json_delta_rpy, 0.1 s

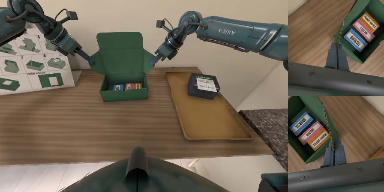R 582 -70 1044, 34 50 -80, 86 -51 5, 1. L 566 217 1070, 35 -41 -84, -81 -58 -6, 1. Base. Camera 111 -4 1261, 73 -3 -68, -5 -100 0

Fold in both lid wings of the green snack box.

{"right": {"position": {"x": -3.6, "y": 1.8, "z": -1.0}, "rotation": {"roll": 0.3, "pitch": -0.4, "yaw": -4.0}, "grip": 0.00}, "left": {"position": {"x": -3.3, "y": -2.0, "z": -0.4}, "rotation": {"roll": -0.4, "pitch": -0.3, "yaw": 3.9}, "grip": 0.00}}
